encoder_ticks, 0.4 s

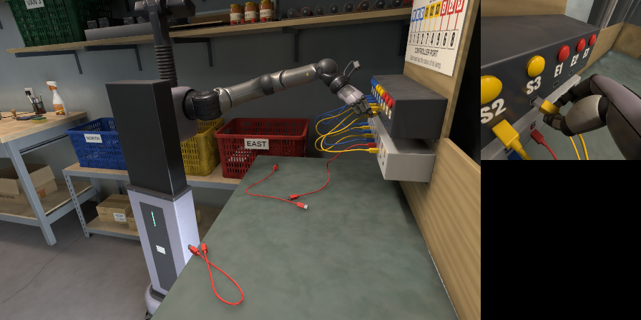R joints 98 25 -106 91 86 -52 46, 161 -715 289, 27 -53 -80, -89 -45 -1, 4, tips 15 27 104, 13 50 105, 6 38 52, -9 36 47. Torso joints 744. Base. Camera -776 -795 521, 79 48 -39, 49 -87 -7
3167,2338,842,3088,3027,1454,2572,4,15,27,104,13,50,105,6,38,52,-9,36,47,744,0,0,2048

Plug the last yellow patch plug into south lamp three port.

3120,2349,808,3021,2930,1384,2773,0,16,38,101,15,39,101,6,38,52,-9,36,47,743,0,0,2048
